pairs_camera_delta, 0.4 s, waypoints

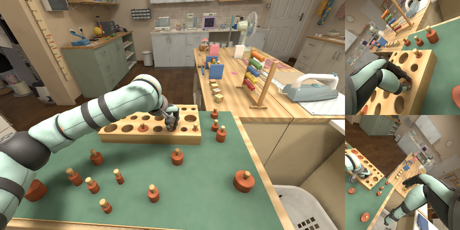R 137 -148 151, 4 80 59, 12 -59 79, 81, tips 13 -10 103, 18 89 104, 3 90 105. L -2 41 508, 4 80 60, -53 52 -67, 7, tips 13 -28 104, 20 -45 106, 5 -50 105. Base. Head 7 20. Camera 410, -4 -80 -60

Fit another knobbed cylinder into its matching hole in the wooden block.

R: position x=+1 y=+0 z=+0 rotation rx=+0.1 ry=+0.0 rz=+0.1 | L: position x=-1 y=-22 z=-18 rotation rx=-0.2 ry=-0.8 rz=-0.4 grip=+17 thumb thumb_x=+0 thumb_y=+7 thumb_z=+0 index index_x=+0 index_y=-12 index_z=+0 middle middle_x=+0 middle_y=-8 middle_z=+0 | base forward=+0 left=+0 turn_left=+0.0 | head pan=-0.1 tilt=+0.0
